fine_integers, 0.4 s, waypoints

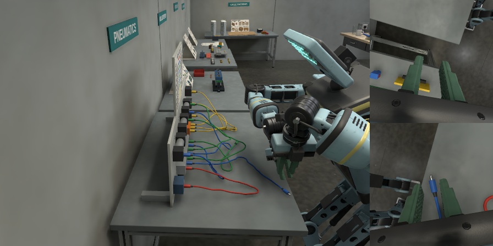R 319 151 80, -22 45 -86, 90 44 1, 26. L 409 413 277, 2 -25 -97, -100 -5 -1, 26. Base. Camera 655 1172 761, 6 -91 -40, -100 -6 -2
31948,15074,7959,-14050,-22736,-3896,2630,40889,41301,27696,21426,-20394,2800,2625,0,0,0

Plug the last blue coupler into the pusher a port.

31640,15076,1398,-13813,-22764,-3771,2630,40888,41284,27603,21422,-20386,2779,2625,15,2,1
